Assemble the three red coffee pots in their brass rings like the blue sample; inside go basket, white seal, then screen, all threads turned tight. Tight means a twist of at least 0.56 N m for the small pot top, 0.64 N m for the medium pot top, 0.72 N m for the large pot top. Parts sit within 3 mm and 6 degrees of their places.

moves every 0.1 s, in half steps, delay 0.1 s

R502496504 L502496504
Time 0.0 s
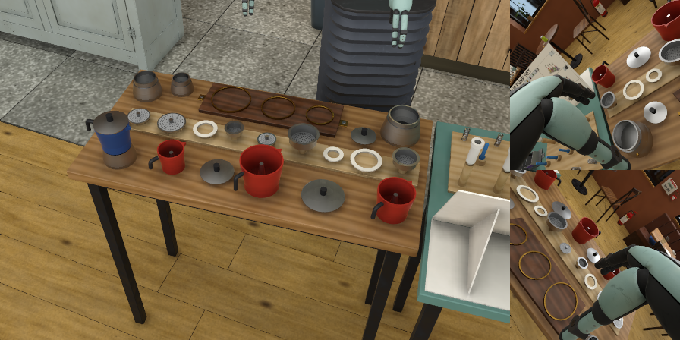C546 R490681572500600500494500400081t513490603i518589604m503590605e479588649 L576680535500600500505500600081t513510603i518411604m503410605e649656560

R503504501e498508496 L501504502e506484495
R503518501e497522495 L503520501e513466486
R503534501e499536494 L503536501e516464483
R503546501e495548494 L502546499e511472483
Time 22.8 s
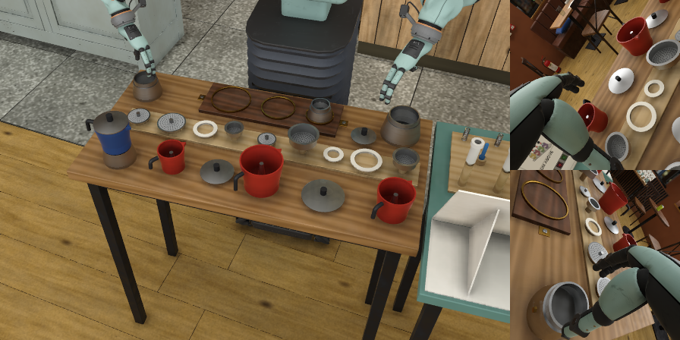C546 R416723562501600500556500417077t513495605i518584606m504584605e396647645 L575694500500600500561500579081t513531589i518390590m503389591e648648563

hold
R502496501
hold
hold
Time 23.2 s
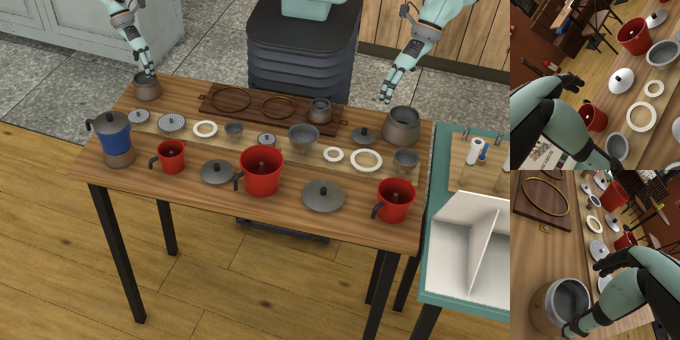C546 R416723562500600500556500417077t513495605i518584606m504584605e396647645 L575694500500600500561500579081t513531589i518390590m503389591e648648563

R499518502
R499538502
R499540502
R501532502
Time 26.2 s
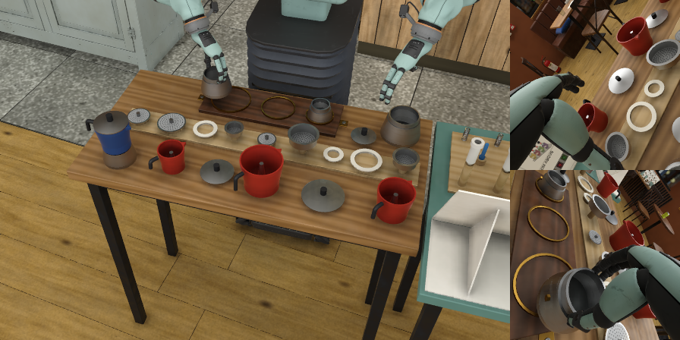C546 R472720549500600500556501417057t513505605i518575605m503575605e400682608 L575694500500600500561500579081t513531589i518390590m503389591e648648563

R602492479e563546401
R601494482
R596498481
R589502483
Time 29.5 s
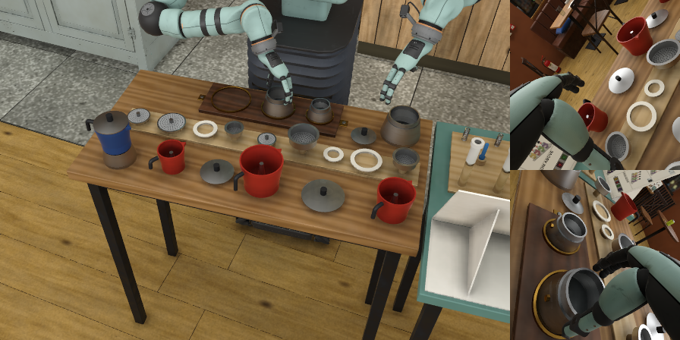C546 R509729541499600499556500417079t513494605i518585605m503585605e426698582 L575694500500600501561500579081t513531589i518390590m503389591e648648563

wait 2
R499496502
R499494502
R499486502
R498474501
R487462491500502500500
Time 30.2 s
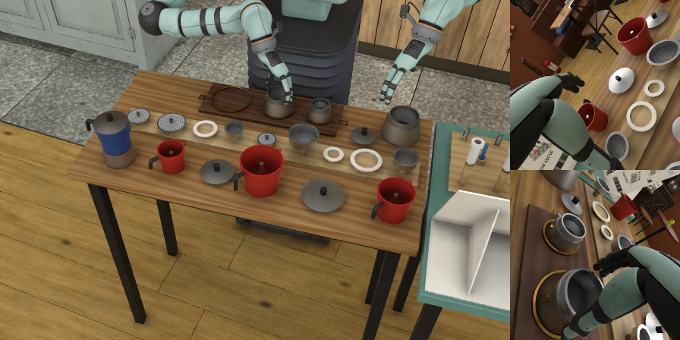C546 R508727541499600499556500417079t513494605i518585605m503585605e425696581 L575694500500600501561500579081t513531589i518390590m503389591e648648563

R473456479499506498500t500503500i500497500m500497500
R453464457498510499500t500505500i500494500m500495500
R436478441498510499500m500495500
R429490435497510497500t500504500i500495500m500495500
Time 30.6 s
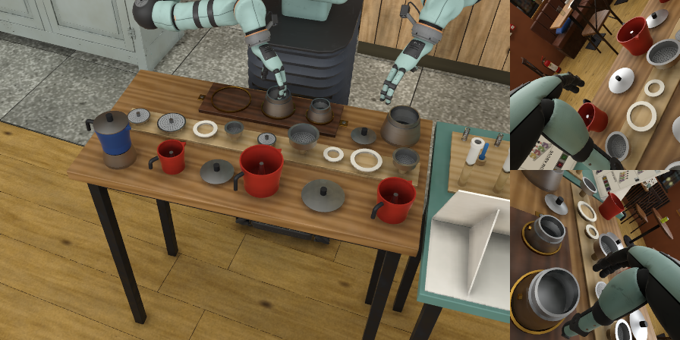C546 R499720531500600498551499414069t513498605i518579605m503580605e420690581 L575694500500600500561500579081t513531589i518390590m503389591e648648563

R427500433497512497500t500504500m500496500
R430506437498512499500t500504500i500497500m500499500
R438512443498510499500t500513500i500491500m500496500e494510514
R452524455498508499500t500501500i500499500m500499500e499520513
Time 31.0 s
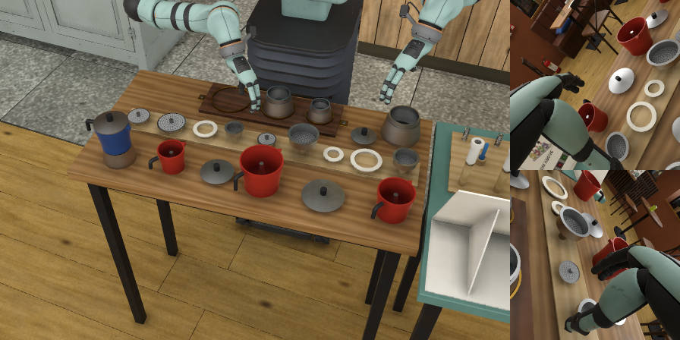C546 R486721518501600497544497410062t513502605i518576605m503577605e416689585 L575694500500600500561500579081t513531589i518390590m503389591e648648563

R467532472498506499500i500502500e503520510
R484522488
R495504497498502501500
hold
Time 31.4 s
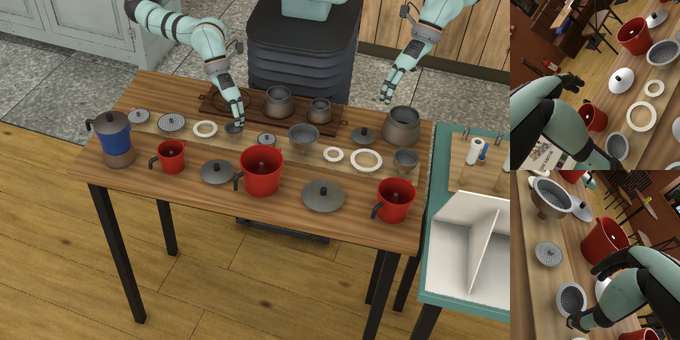C546 R480726512502600496541496409060t513503605i518576605m503576605e416692587 L575694500500600501561500579081t513531589i518390590m503389591e648648563

hold
R501520504
R502540506
R499540504
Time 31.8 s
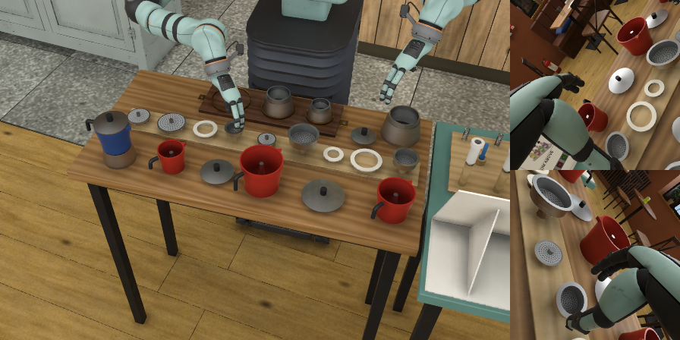C546 R480731513502600496541496409061t513503605i518576605m503576605e417694588 L575694500500600501561500579081t513531589i518390590m503389591e648648563

R499532502
R499518502
hold
hold
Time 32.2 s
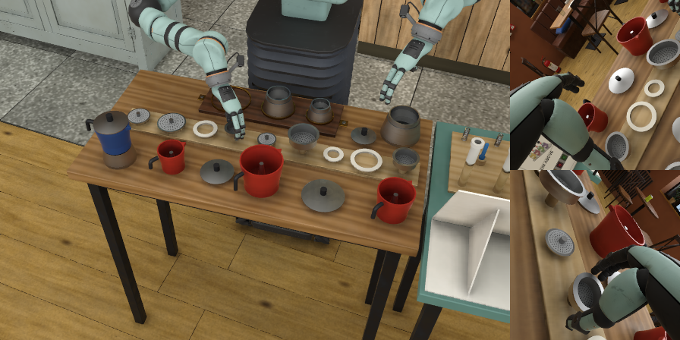C546 R480736513502600496541496409061t513503605i518576605m503576605e418697589 L575694500500600500561500579081t513531589i518390590m503389591e648648563

Rt500502500i500497500m500497500
Rt500507500i500492500m500492500
Rt500511500i500488500m500488500
Rt500511500i500488500m500488500
Rt500510500i500489500m500489500
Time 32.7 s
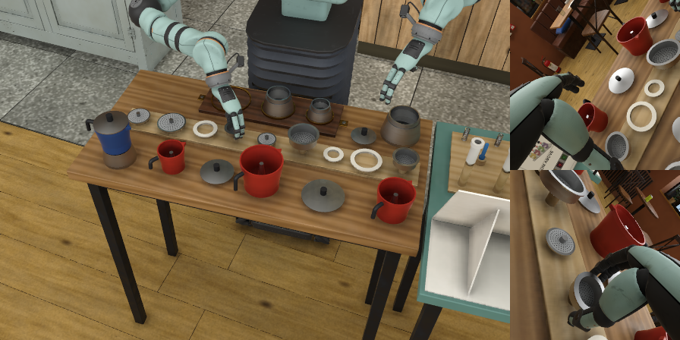C546 R480736513502600496541496409044t513510605i518567605m503567605e418697589 L575694500500600500561500579081t513531589i518390590m503389591e648648563

Rt500500499i500499500m500501500
Rt500503499i500499499m500501499
Rt500505499
R499494502t500508499i499495499m500497499
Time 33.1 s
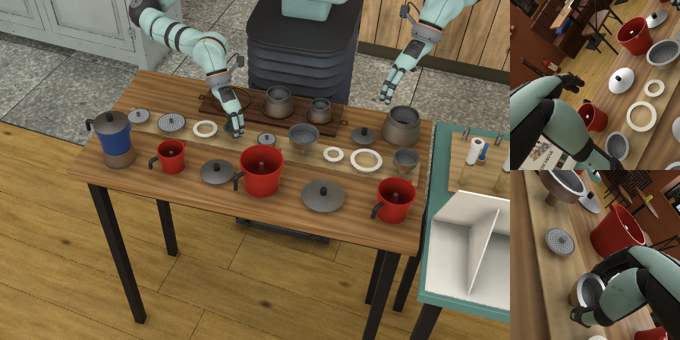C546 R480736513502600496541496409040t513513604i518564605m503565605e418697589 L575694500500600500561500579081t513531589i518390590m503389591e648648563

R501476502t500506500
R503454503i500494500m500496500
R515438508499500498500
R531432514501500496500i500496500m500498500
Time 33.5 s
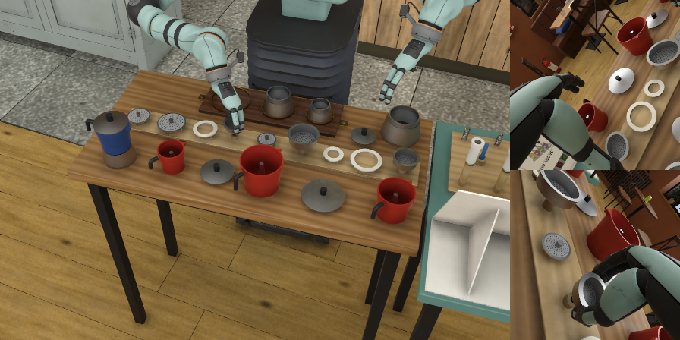C546 R481727513502600496541495409038t512513604i518563605m503563605e417693587 L575694500500600501561500579081t513531589i518390590m503389591e648648563

R554446522504500493500t501507499
R577466530504500493500
R588480533504500493500
R590486533504500491500
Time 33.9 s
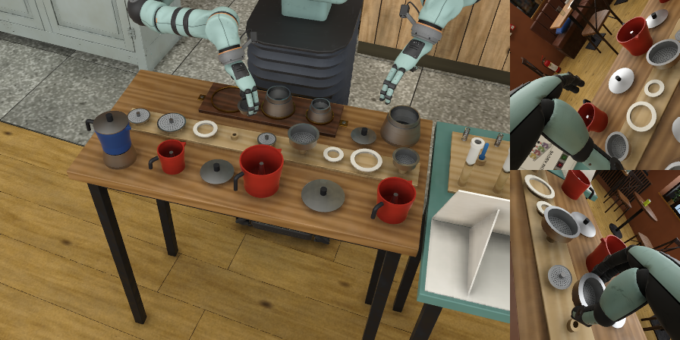C546 R495720518507600498540495409038t513513604i518563606m503564605e423691580 L575694500500600500561500579081t513531589i518390590m503389591e648648563

R591490534504500491500
R591492534504500491500
R591494536504498491500
R589496535504498491500
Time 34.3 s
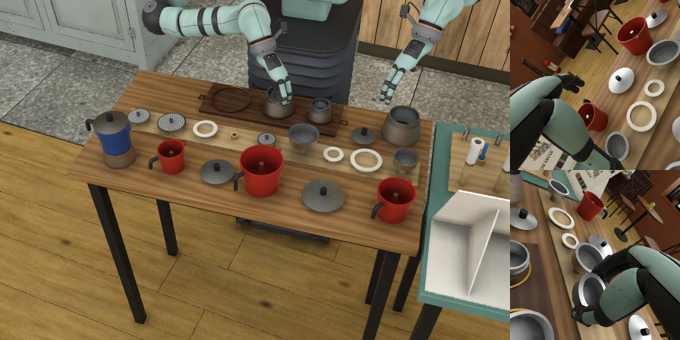C546 R515718525513599501540495408038t513513604i518563606m503564605e434694573 L575694500500600501561500579081t513531589i518390590m503389591e648648563

R584502532504500491500
R575510531504500491500
R550526523502500493500
R525538514503500495500
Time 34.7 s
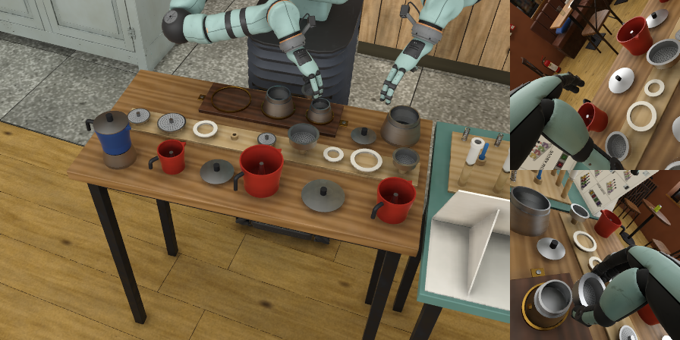C546 R534722532519598504540496408038t513513604i518563606m503564605e446699570 L575694500500600501561500579081t513531589i518390590m503389591e648648563

R508524506501500496500
R501506502
R499498502
hold
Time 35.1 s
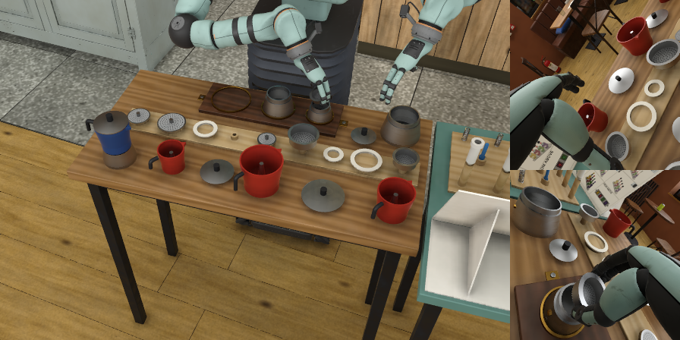C546 R535725532521598504540496408038t513513604i518563606m503564605e447701572 L575694500500600500561500579081t513531589i518390590m503389591e648648563

hold
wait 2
R496496501
hold
hold
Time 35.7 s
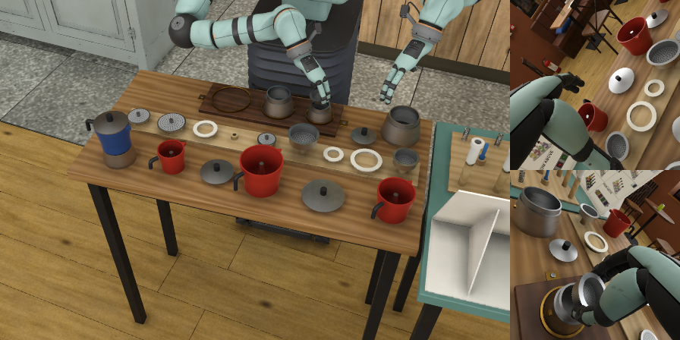C546 R535725532521598504540495408038t513513604i518563606m503564605e446701572 L575694500500600500561500579081t513531589i518390590m503389591e648648563

hold
R505504505496500509500
R510508507494500514500
R508504506496500509500
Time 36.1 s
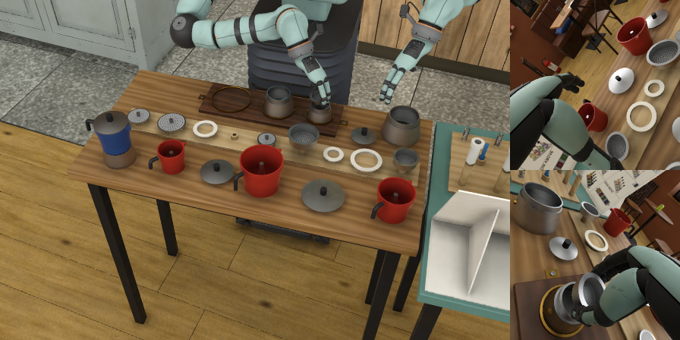C546 R536726533516599502540496408038t513513604i518563606m503564605e449701570 L575694500500600501561500579081t513531589i518390590m503389591e648648563

hold
hold
hold
R499500504
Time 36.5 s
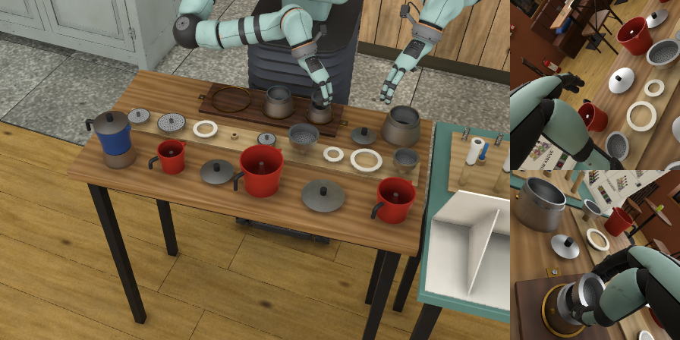C546 R536727533514599502540496408038t513513604i518563606m503564605e449701570 L575694500500600500561500579081t513531589i518390590m503389591e648648563

R499504504501500502500
R499508504
R499510502
R496506501
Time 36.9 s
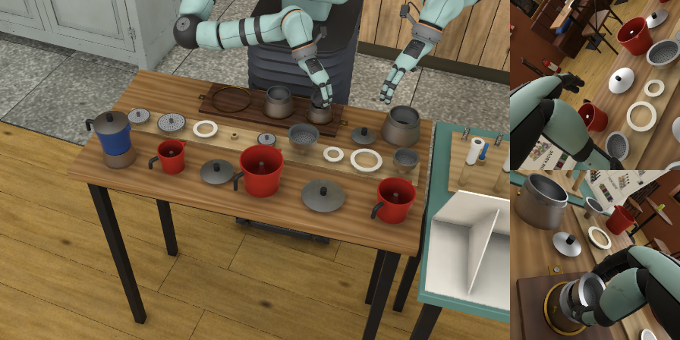C546 R537729533513599502540497408038t513513604i518563606m503564605e450702571 L575694500500600501561500579081t513531589i518390590m503389591e648648563

R494502502499500502500
R499504502493500512500
R504506505490500522500t500505500i500495499m500497499
R504502505492500517500
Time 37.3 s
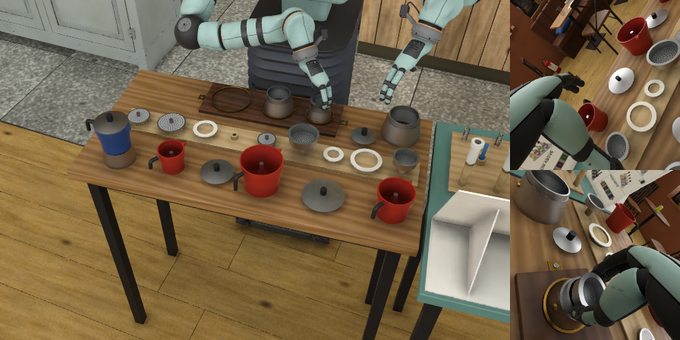C546 R536730533505600498540496409038t513513604i518563606m503564605e452701569 L575694500500600500561500579081t513531589i518390590m503389591e648648563

hold
R499500502501500502500
hold
hold
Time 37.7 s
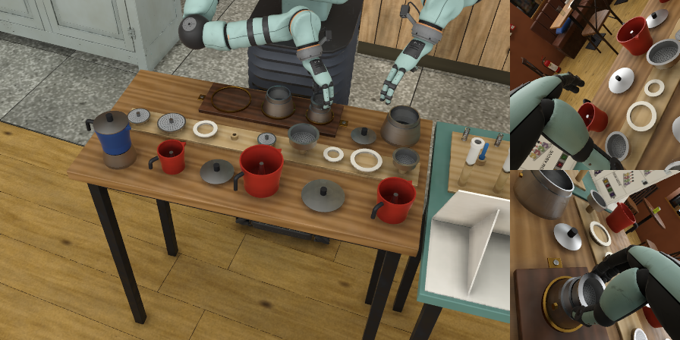C546 R536730533501600497541496409038t513513605i518563605m503563605e453700569 L575694500500600500561500579081t513531589i518390590m503389591e648648563

Rt500505500i500497500m500498500
Rt500502500i500499500m500499500
Rt500499500i500501500m500501500
R499502502i500501500
Rt500498500i500502500m500502500
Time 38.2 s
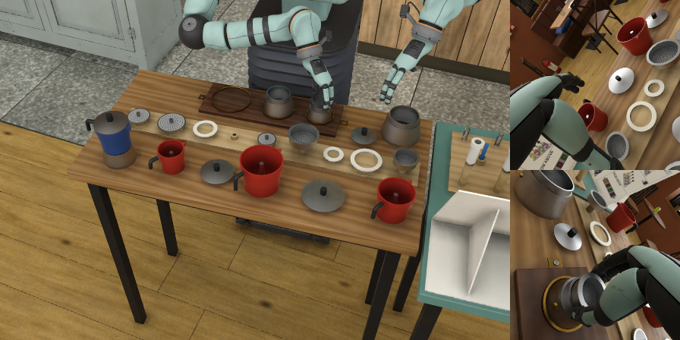C546 R536730533501600497541496409040t513511605i518564605m503564604e453700569 L575694500500600500561500579081t513531589i518390590m503389591e648648563

Rt500497500i500503500m500503501
Rt500494500i500508500m500508501
Rt500489500i500514500m500515501
Rt500492500i500510500m500518501
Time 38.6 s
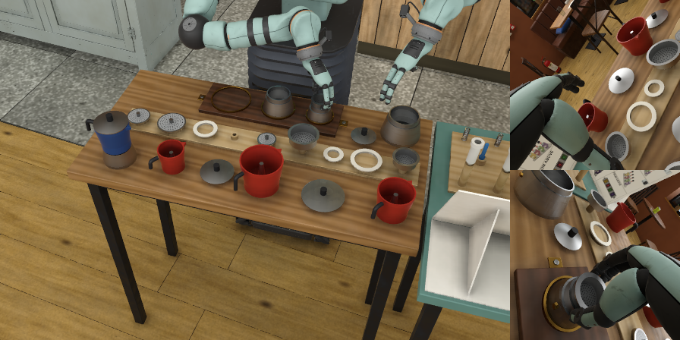C546 R536731533501600497541496409053t513505605i518572606m503570605e454701569 L575694500500600500561500579081t513531589i518390590m503389591e648648563

Rt500496500m501510501
Rm500501500
R497498503m500497500
R497500503
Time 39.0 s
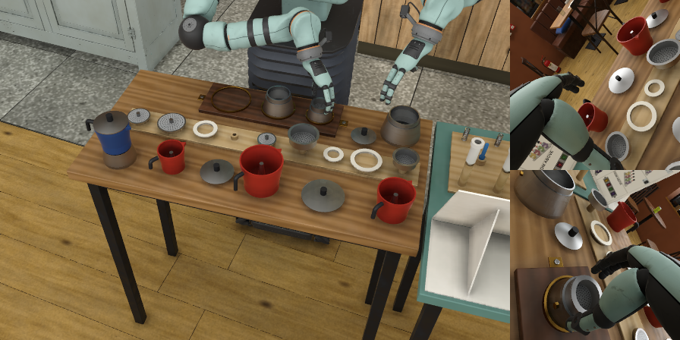C546 R536731533501600497541497409064t513501605i518577605m503579605e453701569 L575694500500600500561500579081t513531589i518390590m503389591e648648563

R499502502
R499502502
R499502502
R499498502
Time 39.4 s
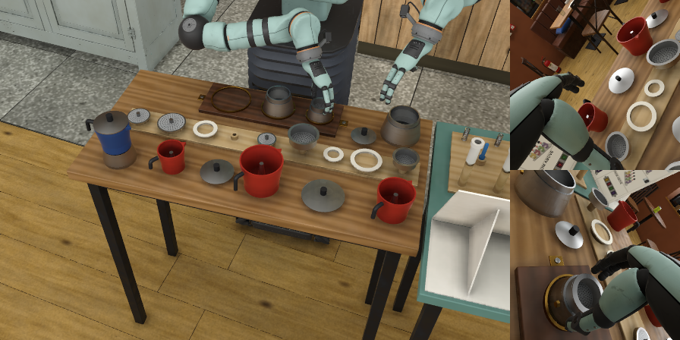C546 R536732533501600497541497409064t513501605i518577605m503577605e453701569 L575694500500600500561500579081t513531589i518390590m503389591e648648563

R499484502
R501468502
R501454502
R499450502
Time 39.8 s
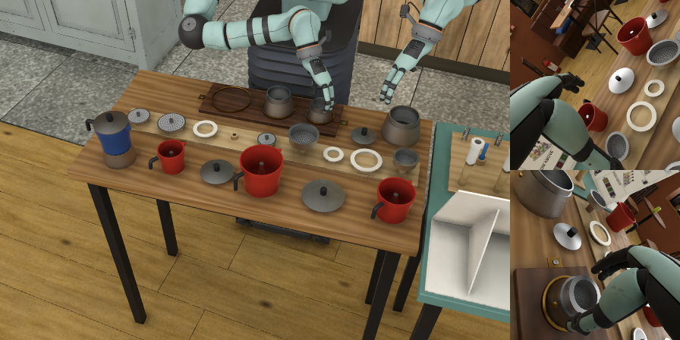C546 R536726533502600497541497409064t513501605i518577605m503577605e454699568 L575694500500600500561500579081t513531589i518390590m503389591e648648563

R499466502
hold
hold
hold
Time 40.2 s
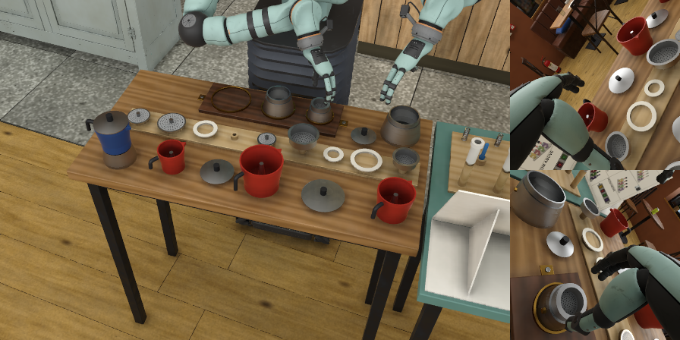C546 R536722533502600497541497409064t513501605i518577605m503577605e454697567 L575694500500600501561500579081t513531589i518390590m503389591e648648563

R468490505 L507520488496504501500t500495505i500505505m500506505
R434484510t500497500i499504500m500503500 L515546471494508502500t500490509i500511509m500512509
R414482512t500495500i499505500m500505500 L520562459495510504500t500489508i500513509m500512509
R401480511 L522570454495510504500t500491505i500515509m500513508
